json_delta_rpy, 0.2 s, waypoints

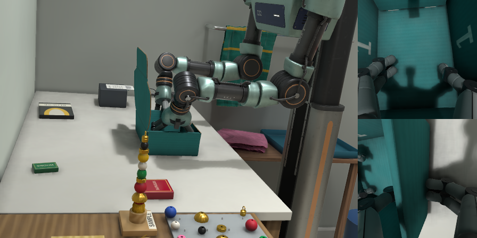R 422 -84 817, 5 44 -89, 1 -90 -44, 24, tips 0 -20 128, 12 21 129, -12 21 129. L 427 66 822, 0 -52 -85, -99 11 -7, 75, tips 0 47 145, 12 -46 146, -12 -45 146. Base. Camera 759 1385 1270, -25 -93 -27, -97 23 11

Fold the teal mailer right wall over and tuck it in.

{"right": {"position": {"x": 0.8, "y": -0.8, "z": -1.3}, "rotation": {"roll": 1.6, "pitch": 0.1, "yaw": 0.0}, "grip": 0.08, "thumb": {"thumb_x": 0.0, "thumb_y": 8.5, "thumb_z": -3.5}, "index": {"index_x": 0.0, "index_y": -6.5, "index_z": -2.0}, "middle": {"middle_x": 0.0, "middle_y": -6.5, "middle_z": -2.0}}, "left": {"position": {"x": 0.7, "y": 0.3, "z": -5.5}, "rotation": {"roll": 0.3, "pitch": -0.1, "yaw": 0.6}, "grip": 0.58, "thumb": {"thumb_x": 0.0, "thumb_y": -3.2, "thumb_z": 0.2}, "index": {"index_x": 0.0, "index_y": 0.1, "index_z": 0.1}, "middle": {"middle_x": 0.0, "middle_y": -0.8, "middle_z": 0.5}}, "base": {"forward": 0.5, "left": -0.6, "turn_left": 0.0}}
